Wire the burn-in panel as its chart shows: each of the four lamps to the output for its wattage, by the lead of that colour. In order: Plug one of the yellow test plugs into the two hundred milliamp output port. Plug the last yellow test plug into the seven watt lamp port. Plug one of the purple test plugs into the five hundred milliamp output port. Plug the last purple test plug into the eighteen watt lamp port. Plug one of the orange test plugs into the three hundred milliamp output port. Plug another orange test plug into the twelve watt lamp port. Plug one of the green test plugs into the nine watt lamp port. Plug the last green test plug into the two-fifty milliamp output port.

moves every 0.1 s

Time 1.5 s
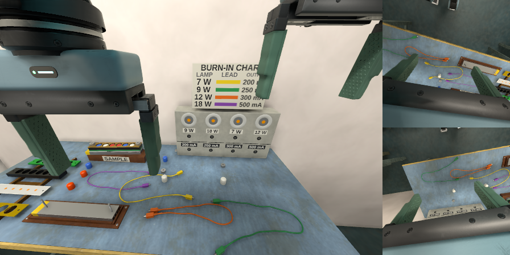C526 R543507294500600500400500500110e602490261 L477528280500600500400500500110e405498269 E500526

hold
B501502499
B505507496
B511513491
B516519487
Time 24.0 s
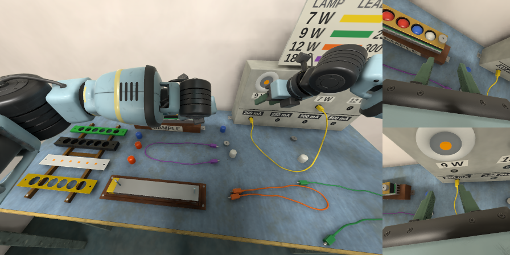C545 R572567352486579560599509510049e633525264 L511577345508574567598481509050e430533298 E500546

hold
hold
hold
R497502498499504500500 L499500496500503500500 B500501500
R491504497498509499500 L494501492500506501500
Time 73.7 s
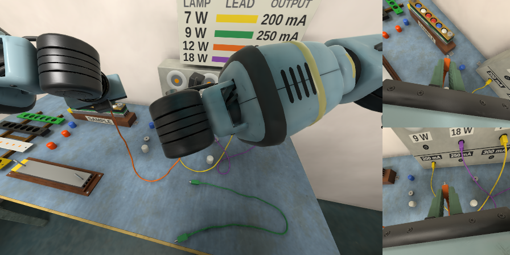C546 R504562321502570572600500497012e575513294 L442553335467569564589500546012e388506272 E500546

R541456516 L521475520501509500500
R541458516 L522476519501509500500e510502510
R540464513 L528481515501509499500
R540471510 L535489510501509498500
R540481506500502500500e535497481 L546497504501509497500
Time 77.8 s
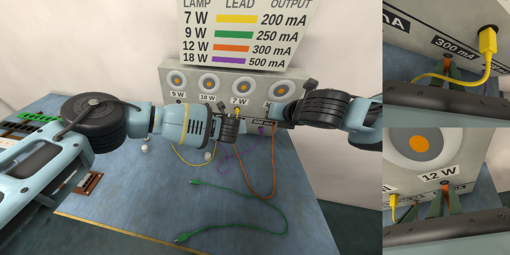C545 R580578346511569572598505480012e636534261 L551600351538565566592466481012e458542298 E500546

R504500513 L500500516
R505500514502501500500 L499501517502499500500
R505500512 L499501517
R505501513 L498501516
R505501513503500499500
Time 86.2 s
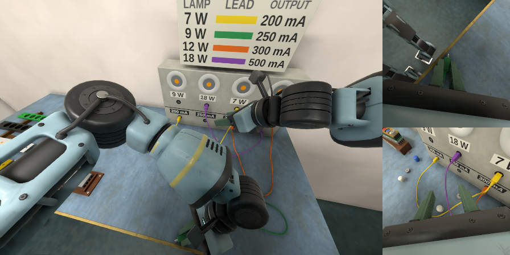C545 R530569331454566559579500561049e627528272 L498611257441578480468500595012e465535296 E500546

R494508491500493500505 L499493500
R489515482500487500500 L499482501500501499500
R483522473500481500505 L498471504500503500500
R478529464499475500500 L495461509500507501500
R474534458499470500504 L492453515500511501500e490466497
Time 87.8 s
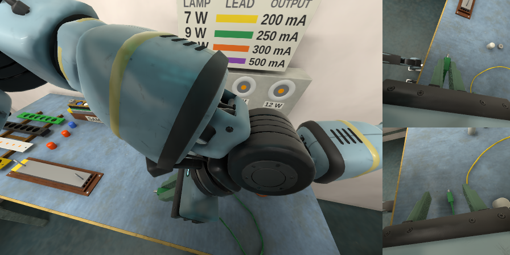C546 R507598295426567508511500599066e620537279 L489570273439579505509500600012e452502289 E500546

R500505501
R500510501500502500500e498503502
R500514501500502500500e497502503
R500517502500502500500e497505503
R500519502500502500500e497508503
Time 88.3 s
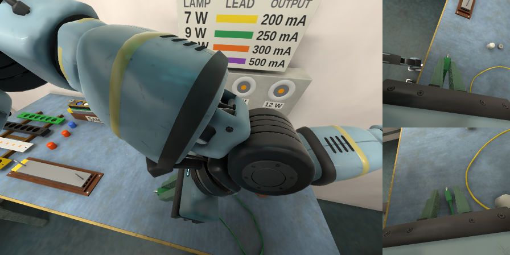C546 R507604295426567511514500599031e619539280 L489570273439579505509500600012e452502289 E500546

R500518501e496509503
R499514500
R500509500
R500505500e499501501
hold
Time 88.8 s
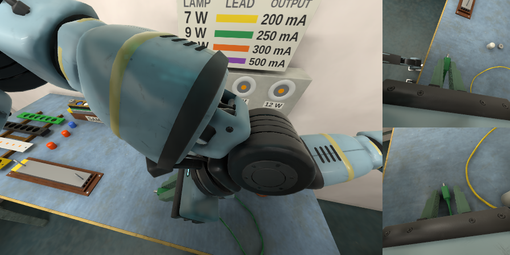C546 R507610295426566511515500599031e618542281 L489570273439579505509500600012e452502289 E500546

hold
hold
R500503500500500500469
hold
hold
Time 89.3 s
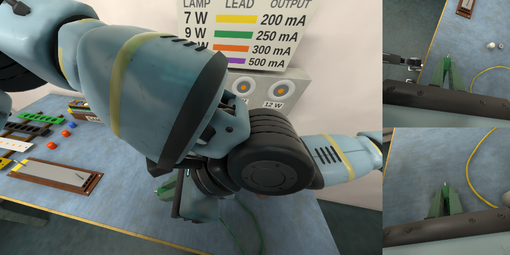C545 R507610295426566511515500599012e618542281 L489570273439579505509500600012e452502290 E500546

R500503501
hold
hold
R500497501 L498498504e498496498
R500490501 L495496510500501500500e495489495
R499475503500502499500 L491492518500503500500e489485493
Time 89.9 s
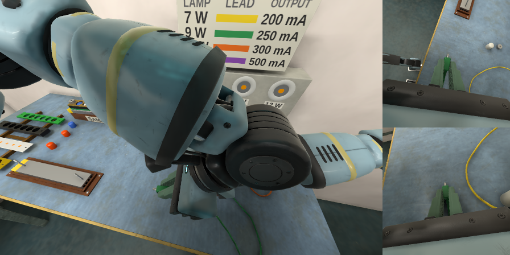C546 R507608295426566511515500599012e618540281 L488569275439579505509500600012e451500288 E500546

R499464506500504500500 L488488525500506500500e483488495
R497454512500509500500 L484484534501512500500
R495448519500514500500 L481481540501519500500
R493447526499518500500 L479480542500527500500
R492447531500522500500 L479480543500532501500e461495494
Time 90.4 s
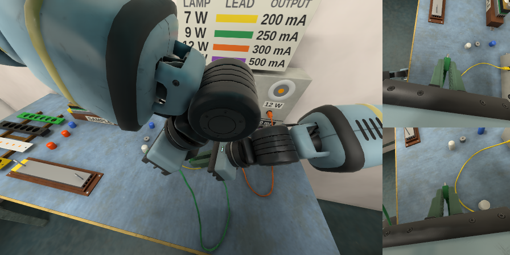C546 R505584304430567526535500594012e618528280 L480560293443579522537500593012e436496287 E500546

R491448533500524500500 L479480543501534501500e457496492
R492448534500525500500 L480480543501535500500e451500490
R491451535500525499500 L480481543501535500500e447505488
R491455535501526499500 L481481544501535500500e445514488
R490468534502528498500 L483481546502534498500
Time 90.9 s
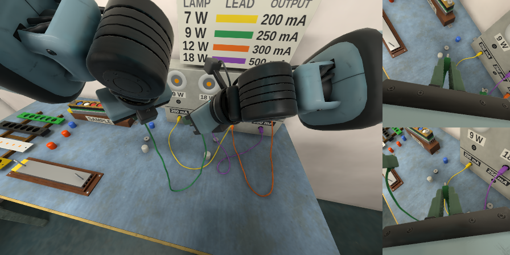C546 R501557322449567554573500569012e605513285 L470550316468579552585499553012e410498282 E500546

R491485534503530495500 L486484548502532496500
R491508534504532492500e439484515 L492488549502528493500
R494525534505533490500 L498493550502525490500
R501538530504529490500 L506505545502521490500
R510546526502525491500 L514517538501518491500
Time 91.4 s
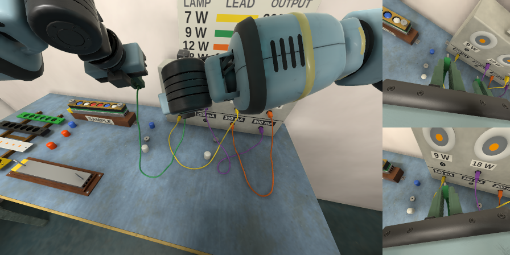C545 R498561339496566575597485519012e575507292 L467545342508578562599486506012e392511277 E500546

R520551522501520492500 L524532529500514492500e504522512
R527551519500516494500 L530542522500510494500
R531551517500513495500 L533549518500508495500
R532551515500511495500e497528507 L534551516499508495500
R528544513500509496500e499523505 L530546514499507496500
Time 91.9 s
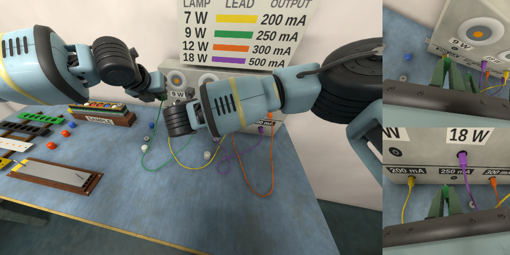C546 R511589350526564572596473489012e566522297 L481566354528576558596475486012e397524285 E500546

R522536511499507497500 L525538510499505497500
R516525507499505498500 L518527506499503497500
R510515504500504499500 L511517504500502498500
R505506502 L505507502
hold
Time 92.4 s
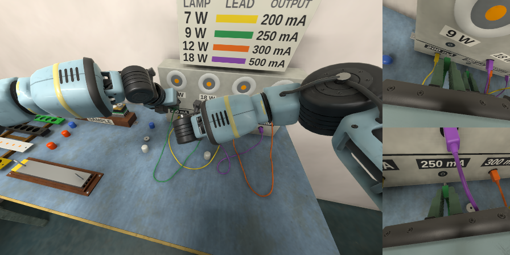C546 R519601353534564569594470481012e566529298 L489579358534575556594472481012e402532289 E500546

hold
hold
R499500501 L500500501
R499500502 L500500502
R500499504 L501500504500501500500
R501498507 L501500507
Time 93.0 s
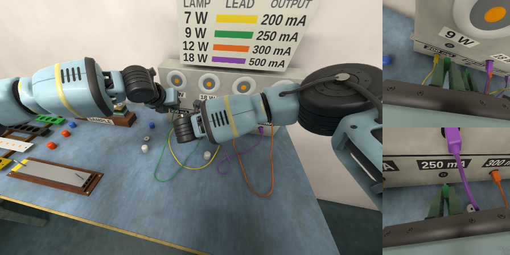C546 R519600354534564569594470481012e566530298 L489579359534575556594471481012e403532290 E500546

R501498509 L501500508
R501499509 L501500509
R501499510501500500500 L501500510501500500500
R502500510 L502500510
R504500510501499500500 L502500510501500500500
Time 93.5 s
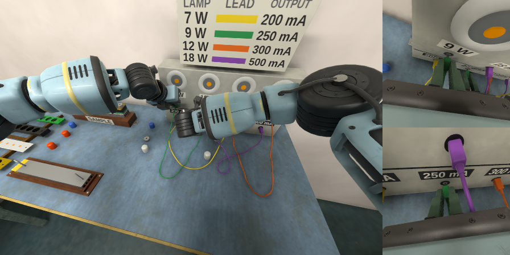C545 R520600359534563569594470481012e566530299 L490579363535575556594472480012e405532291 E500546

R506500513502499500500 L501500512502499499500
R506501514 L500501513
R506501514502500499500 L500501513
R507501514 L500501513502499500500
hold
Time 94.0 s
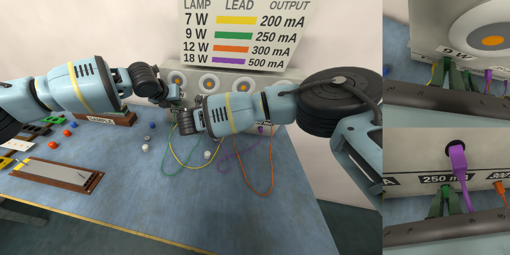C545 R521600362534563570594471482012e566531300 L491579367535575556593471479012e407533293 E500546

R507501514 L500501513
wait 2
R504501509501501500500 L500501508502499500500
R501501504500501500500 L500501503501499500500
R500501501 L500501500500499500500e499494499
R499500499499500500500 L500500499e499494499
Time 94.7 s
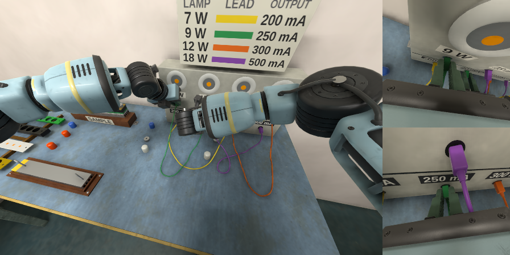C545 R520600360534563570594470481012e566531299 L490579365535575556594471480012e406532292 E500546

L500500498e500498500
L500500499500500500500e501501501
Re498498500
hold
L500500498
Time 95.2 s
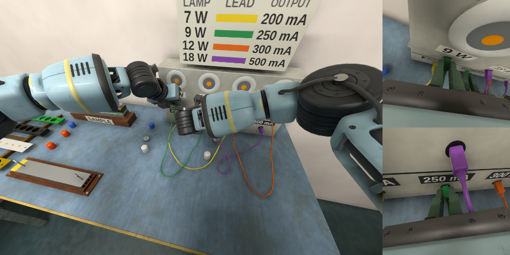C546 R520599360534563569594470481012e565530298 L490578365535575557594471480012e406531291 E500546

hold
hold
L500500500500500500500
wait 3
R499501498500500500510 L500500499500500500510
hold
hold
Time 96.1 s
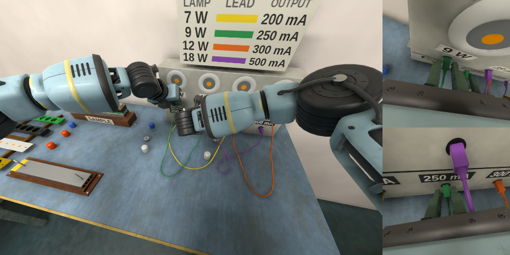C546 R520600360534563569594470481022e565530298 L491578365535575557594471480022e406531291 E500546

hold
R500499499 L499499499
R498497494 L499497496499500500500
R496494486500500500503 L498492490499500500504
R493490476 L497487483
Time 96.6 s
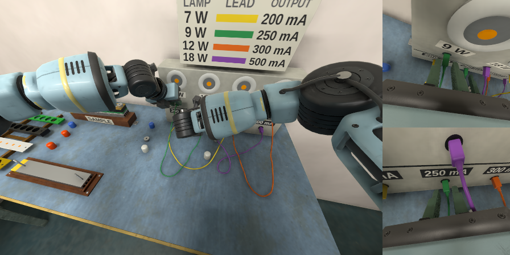C546 R519598356534563569594470481025e566529298 L490576362535575556594471480022e405530291 E500546

R490486466500500500503 L494482478500500500508
R487482456 L489478475
R489479452 L482475475500500500509
R497477456e501480496 L475475477
R509477463500501500503e509477495 L468476481
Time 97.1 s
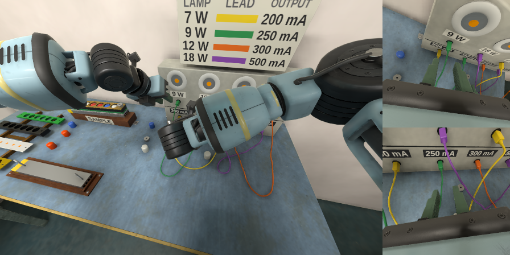C546 R515587333534563570594471481031e565521297 L481564349535575556594471480031e394525284 E500546

R524476472e524478494 L463477485
R538474480 L459477486e470493472
R548473487 L459478487e471496471
R552473491 L460478488e474496471
R546479493 L466483489
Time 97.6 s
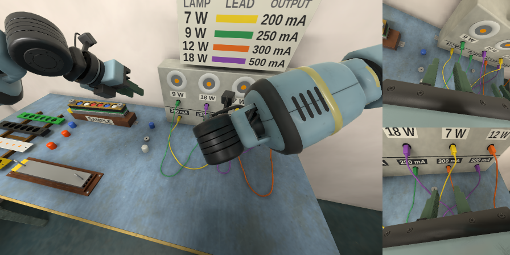C545 R536574324534563569594471481031e586510291 L459552342535575557594471480031e378522269 E500546

R536483495 L473486492
R524488497 L482491495
R514493499 L490495497
L496498499
R501500500
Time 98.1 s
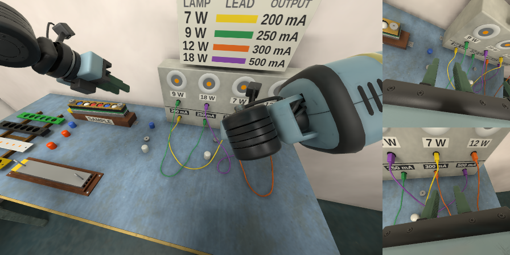C546 R545569323534564569594471480031e598506285 L452548340535575556594471480031e373522262 E500546

hold
hold
hold
hold
hold
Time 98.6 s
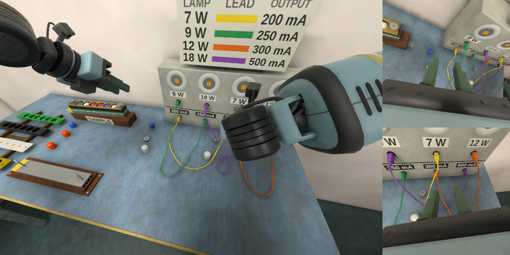C546 R545570323534564569594471480031e598507285 L452548340535575556594471480031e373522262 E500546

hold
hold
hold
hold
hold
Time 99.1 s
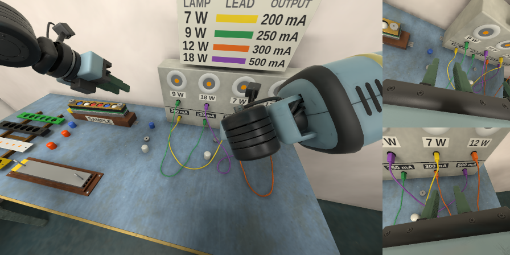C546 R545570323534564569594471480031e598507285 L452548340535575556594471480031e373522262 E500546

done
